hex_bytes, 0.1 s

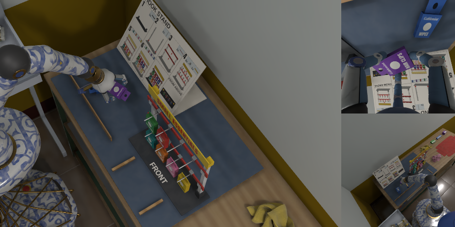R -140 1547 964, 35 90 25, 8 -29 95, 57, tips 0 -37 146, 31 18 146, -32 18 146. Base. Camera 1674, 4 87 48, 100 -5 0

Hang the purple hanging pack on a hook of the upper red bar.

7756D2778793753716B3A800800800800800800800800800800800800
